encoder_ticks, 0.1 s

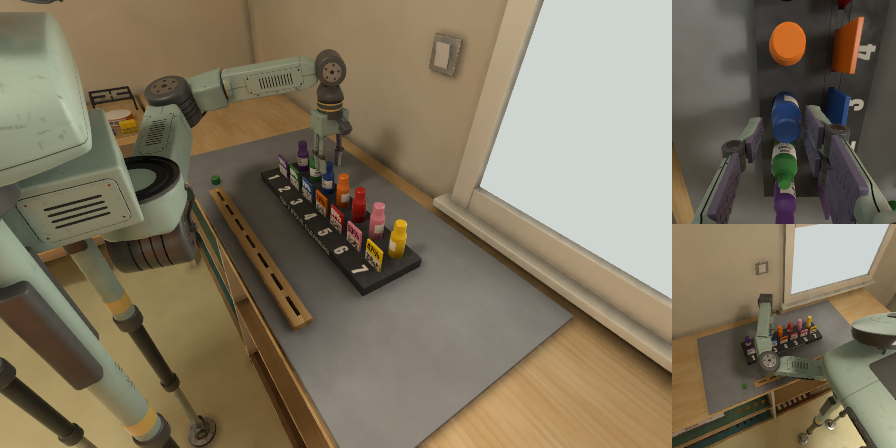R joints -74 102 79 98 76 99 64, 689 207 135, 0 0 -100, -100 -1 0, 43. Torso joints 619. Base. Camera 244 -501 606, 43 64 -64, 84 -54 2
1202,3209,2952,3158,2916,3171,2781,43,619,0,0,2048

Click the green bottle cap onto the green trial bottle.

1203,3224,2937,3145,2901,3186,2785,43,619,0,0,2048
